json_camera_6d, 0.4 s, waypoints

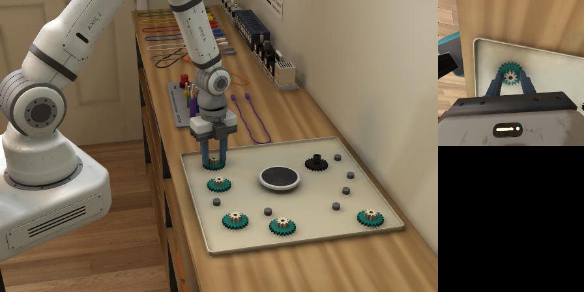R -12 31 1588, 1 87 50, 89 -23 38, 39. Base. Camera 837, -1 -87 -49
{"arm": {"position": [-0.012, 0.031, 1.588], "rotation": [-0.448, -0.442, 0.777, 0.894, -0.233, 0.383], "gripper": 0.039}, "base": [0.000, 0.000, 0.000]}

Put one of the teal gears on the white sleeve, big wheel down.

{"arm": {"position": [-0.013, 0.032, 1.588], "rotation": [-0.456, -0.440, 0.774, 0.890, -0.237, 0.390], "gripper": 0.019}, "base": [0.000, 0.000, 0.000]}
